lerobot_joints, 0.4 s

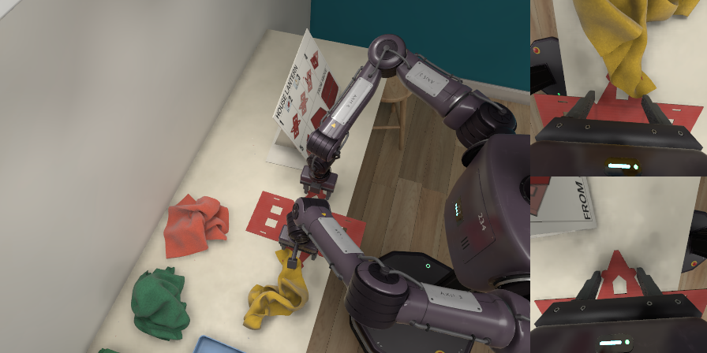R joints 103 45 -127 104 -61 2 73, 454 -233 12, 0 0 -100, -96 27 0, 65. L joints 104 -1 -127 78 -55 21 65, 508 -16 33, 0 0 -100, 96 -28 0, 85. Torso joints 719. Base. Camera 505 362 1130, 10 -50 -86, -99 -9 -7
{"right_j1.pos": 102.6, "right_j2.pos": 45.0, "right_j3.pos": -126.9, "right_j4.pos": 104.3, "right_j5.pos": -60.7, "right_j6.pos": 1.7, "right_j7.pos": 72.8, "right_grip.pos": 59, "left_j1.pos": 103.7, "left_j2.pos": -1.4, "left_j3.pos": -127.4, "left_j4.pos": 77.8, "left_j5.pos": -55.0, "left_j6.pos": 20.5, "left_j7.pos": 65.3, "left_grip.pos": 77, "t1.pos": 718.7, "forward.pos": 0.0, "left.pos": 0.0, "turn_left.pos": 0.0}

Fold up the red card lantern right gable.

{"right_j1.pos": 100.5, "right_j2.pos": 50.8, "right_j3.pos": -124.2, "right_j4.pos": 106.8, "right_j5.pos": -63.0, "right_j6.pos": -1.1, "right_j7.pos": 69.7, "right_grip.pos": 57, "left_j1.pos": 103.6, "left_j2.pos": -1.4, "left_j3.pos": -127.5, "left_j4.pos": 77.7, "left_j5.pos": -54.9, "left_j6.pos": 20.5, "left_j7.pos": 65.2, "left_grip.pos": 77, "t1.pos": 719.9, "forward.pos": 0.1, "left.pos": 0.1, "turn_left.pos": 0.0}
